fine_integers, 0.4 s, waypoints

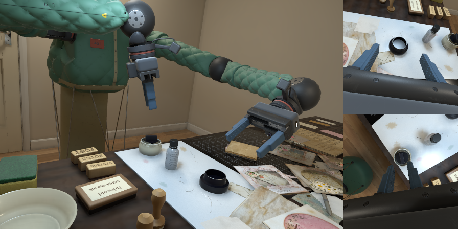R 801 -135 147, 9 25 -96, 93 -36 0, 27. L 1026 -12 102, -11 -81 -57, -99 13 0, 86. Camera 1307 -478 285, -74 62 -26, 61 78 12
80054,-13537,14655,-24449,-16854,-3270,2688,102570,-1201,10216,15110,-17271,7886,8637

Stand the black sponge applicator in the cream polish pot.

80069,-13656,15289,-24464,-16865,-3223,2688,102629,-1281,10088,15160,-17301,7819,8637
